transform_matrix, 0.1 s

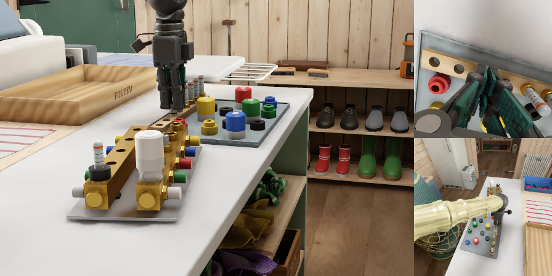R 749 -111 57, -1 0 -100, -15 -99 0, 2. Camera 471 1144 350, 15 -95 -28, -99 -15 -2
matrix: 0.989 -0.148 -0.010 0.749 -0.148 -0.989 0.003 -0.111 -0.010 -0.001 -1.000 0.057; gripper: 0.002

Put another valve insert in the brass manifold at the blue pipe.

matrix: 0.989 -0.148 -0.010 0.749 -0.148 -0.989 0.002 -0.110 -0.010 -0.001 -1.000 0.065; gripper: 0.000
